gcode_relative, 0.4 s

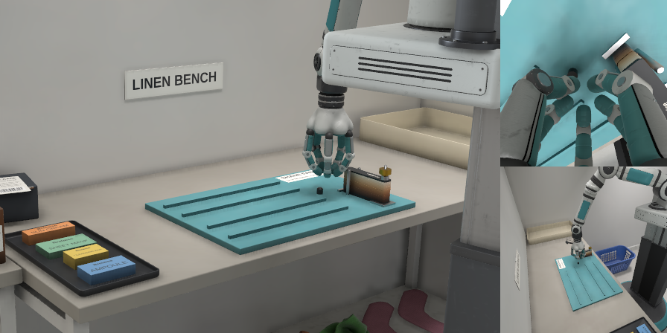R 479 -329 75, -1 0 -100, -92 39 1, 25, tips 0 -20 146, 19 -6 147, 12 17 146, -12 16 146, -19 -6 146. Camera -512 1264 596, 59 -77 -27, -79 -61 3

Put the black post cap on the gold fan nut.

G91 G1 X13.6 Y3.6 Z-7.0 A0.1 B-0.2 C-0.8 S25.9
